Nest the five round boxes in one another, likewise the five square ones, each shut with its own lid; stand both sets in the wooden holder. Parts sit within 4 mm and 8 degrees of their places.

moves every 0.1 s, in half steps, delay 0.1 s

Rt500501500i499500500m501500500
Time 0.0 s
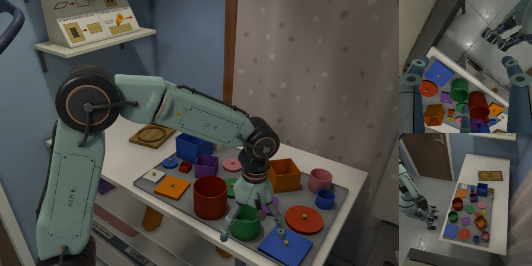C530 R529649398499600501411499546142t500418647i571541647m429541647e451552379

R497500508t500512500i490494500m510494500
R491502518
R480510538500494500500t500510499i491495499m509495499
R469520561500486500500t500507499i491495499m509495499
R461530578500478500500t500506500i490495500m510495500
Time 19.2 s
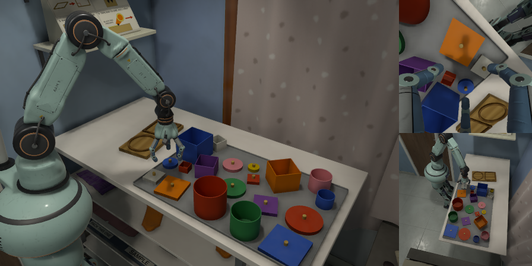C530 R466677516498600500412499548093t500446646i547527647m453527646e412549496

R573494424499532498500
R571496425497530499500
R571496425497530499500
R572496422499528498500
R572498422499526498500
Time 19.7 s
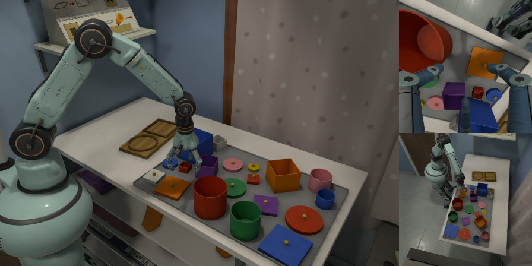C530 R486675495499600500431499572093t500446646i547527647m453527646e422553487

R570498423499524498500
R568496424499520498500
R565496427497514499500
R556498436498508501500
R542498454
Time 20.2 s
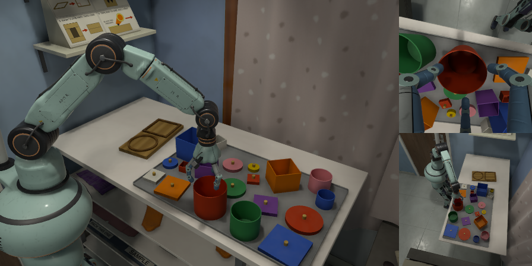C530 R503675476499600500445500583093t500446646i547527647m453527646e432561477

R526498470
R511500486499500498500
hold
hold
hold
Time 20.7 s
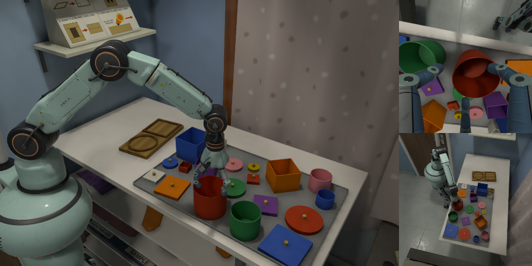C530 R509675469499600500446500584093t500446646i547527647m453527646e436565474

R502510504
R503520505
R503528507
R503532507501500497500
R503530505
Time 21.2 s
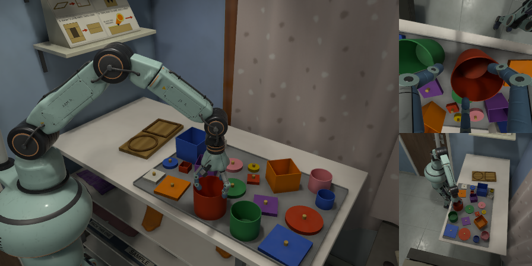C530 R510679470499600500446500584093t500446646i547527647m453527646e438567474

R499520503t500494500i505503500m495503500
R498512501t500492500i507504500m493504500
hold
Rm495502500
Rm495502500
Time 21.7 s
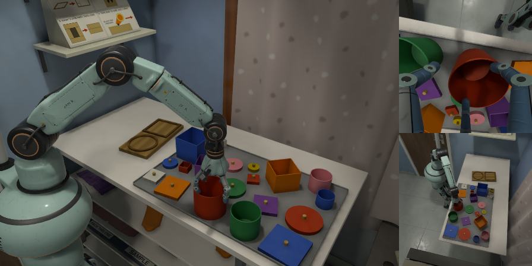C530 R510683471500600500446500584103t500438646i551530647m450530647e439569474

Ri504501500m494503500
Ri505501500m493503500
Ri506502499
Ri507502499m492503499
hold
Ri508502499m491503499
Ri509502499m490503499
Rm490503498
Ri510502498m489503498
R500500500i511503498
Ri512503498m488503498
Rm487503498
Ri513503498
Ri514503498m486502497
R500496500i515503498
R500492500m485502497
R500484500i516503497
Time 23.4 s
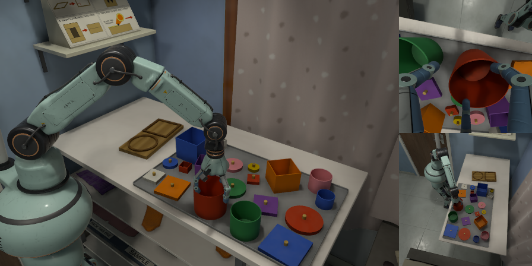C530 R510683471500600500446500584104t500438646i551531647m450531647e439569474

R500480500m483503497
R500486500i517503497
Rm482503497
Ri518503497m481503497
hold
R498496501i519503496m480503496
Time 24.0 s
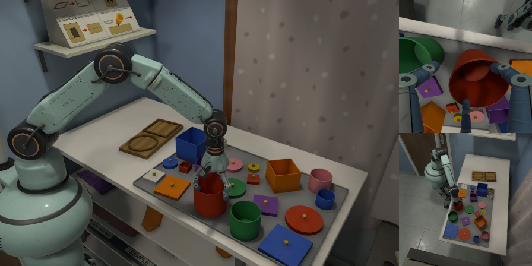C530 R510680471500600500446500584105t500438646i551531647m449531647e438567474

R494488505i520503496
R485480511m479503496
R465474529i521503496
R446470550i522503496m478503496
R433470564501502502500m477503496
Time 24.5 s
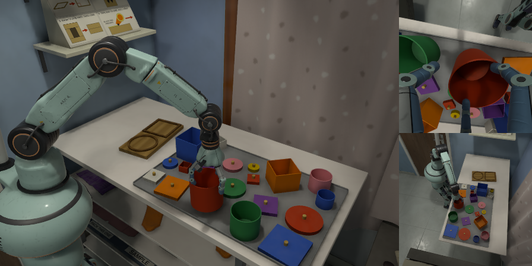C530 R504675476500600500446500584104t500438646i551531647m449531647e434563476

R427474571501506502500i523504495
R429480575501514502500i524504495m476503495
R428482578501520502500
R427486580501522502500i525504494m475503494
R428490582501524502500i526504494m475504494
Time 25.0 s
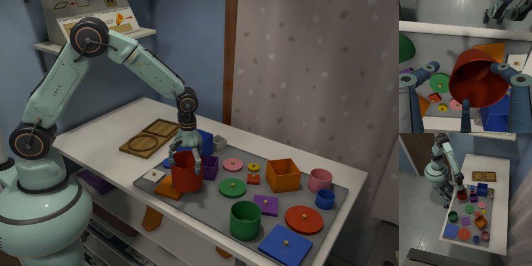C530 R485669496500600499456501590104t500438646i550531647m449531647e420551485

R432494582501528502500m474504494
R432496582503530501500i527504494
R434500581503530501500m473504493
R435502583501530502500i528505493
R436502585501532502500i529505493m472504493
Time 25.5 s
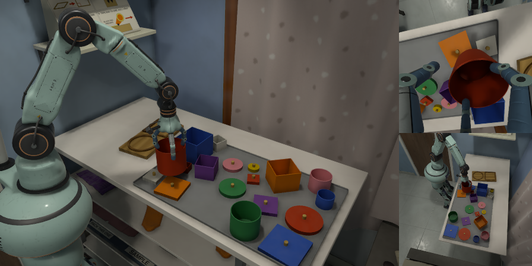C530 R466668518500600499482501598104t500438646i550531647m449530647e408546493

R435504588503534501500
R437506587503534501500i530505492m471505492
R437506587503534501500m470505492
R439508586503532501500i531505492
R439508586504530503500m469506491
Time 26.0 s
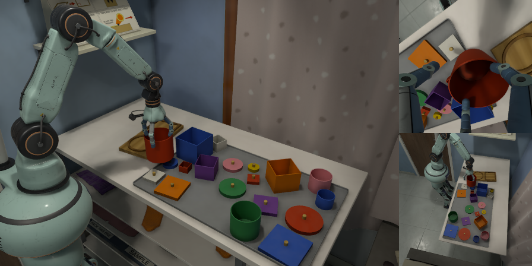C530 R448670542500600499514501599104t500438646i551530647m449530647e401545502

R439508588504528503500i532506491
R439508586501526502500i533506491m468506491
R438508589501524502500m467506491
R439506586503522501500i534506490m467506490
R441504583503518501500m466507490
